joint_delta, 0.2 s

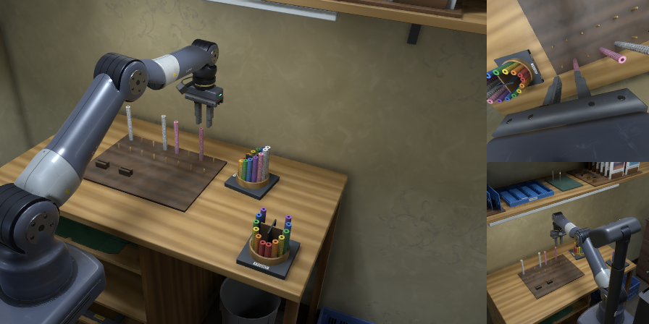R joints 7 64 28 0 89 -1, 703 -84 166, -1 0 -100, 12 99 0, 28. Torso joints 484. Base. Camera -399 -630 831, 78 29 -55, 38 -93 5

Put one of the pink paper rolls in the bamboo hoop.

R485532453501510509500 B500500500
